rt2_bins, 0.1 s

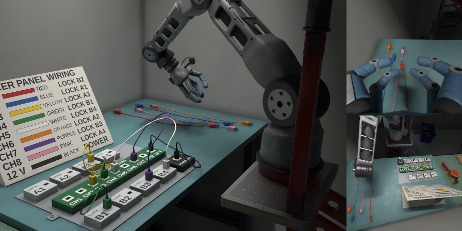R 725 -325 137, -67 -32 -67, -22 95 -23, 46, tips 18 -30 130, 18 32 130, -18 20 146, -18 -20 146. Base. Camera 50 986 533, 50 -81 -31, -85 -53 1

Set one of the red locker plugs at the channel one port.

0 131 120 110 136 146 143 162 128 128 128 128 128 128 128 128 128 128 128 128 128 128 128
